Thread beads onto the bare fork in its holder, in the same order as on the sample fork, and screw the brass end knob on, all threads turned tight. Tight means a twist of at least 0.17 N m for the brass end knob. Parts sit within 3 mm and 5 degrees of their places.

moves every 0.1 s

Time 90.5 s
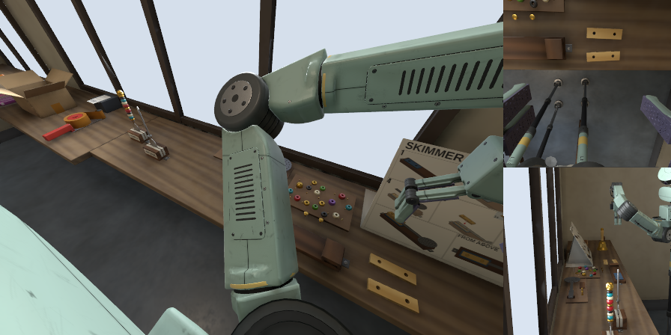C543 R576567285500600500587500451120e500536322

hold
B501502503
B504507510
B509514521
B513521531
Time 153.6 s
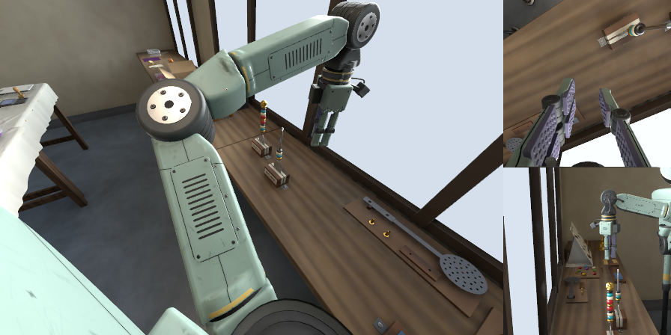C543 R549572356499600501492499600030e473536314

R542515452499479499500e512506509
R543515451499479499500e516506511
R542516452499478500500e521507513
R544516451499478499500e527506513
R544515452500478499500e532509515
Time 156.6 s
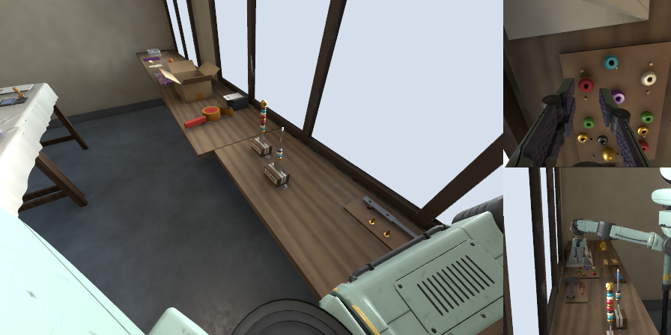C543 R664623228499600501408500460030e590559279

R500500501
hold
hold
R500508500500498500500
R500517500500496500500
R500519500500497500500
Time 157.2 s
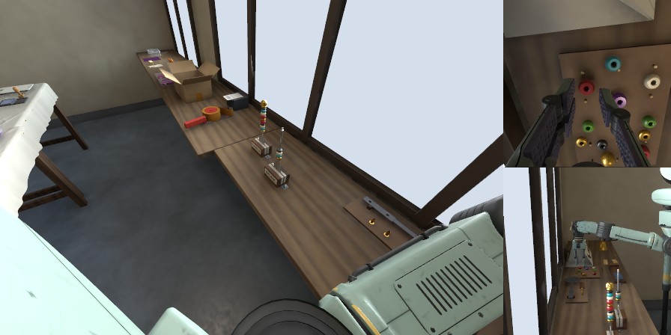C543 R664627228500600500409500458030e590560280

R500515500
R500511500
R500507500500500500484
R500503500
hold
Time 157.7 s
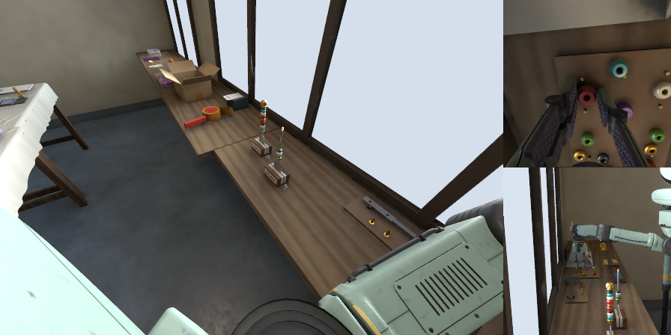C543 R664632228500600500410500457022e590563280

R500500500
hold
hold
R500498500
R500490500
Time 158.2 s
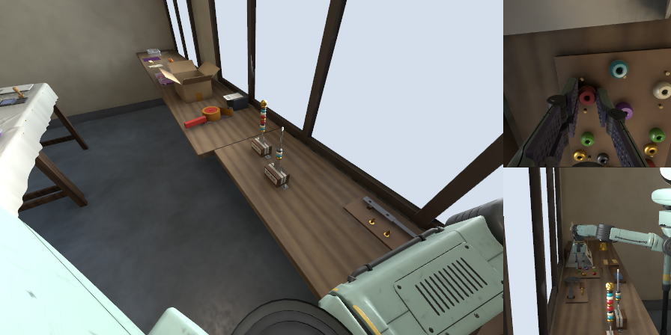C543 R664632228500600500410500457022e590563280

R500479501
R498468503
R493461507
R482459519500503500500
R471463532499506500500e473480536
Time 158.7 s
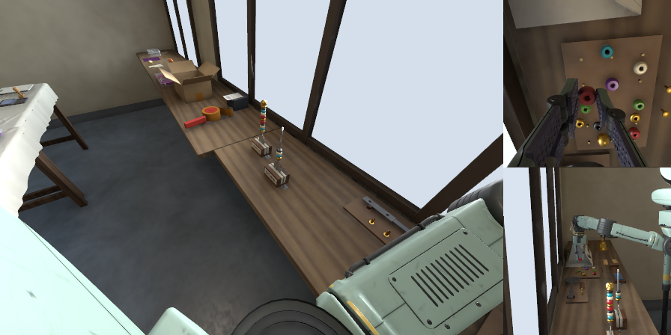C543 R661617231500600500410500457022e585553284

R463472542499510501500e466487545
R459481547500513501500
R458485547500515501500
R457485548500515502500
R456485549500515502500
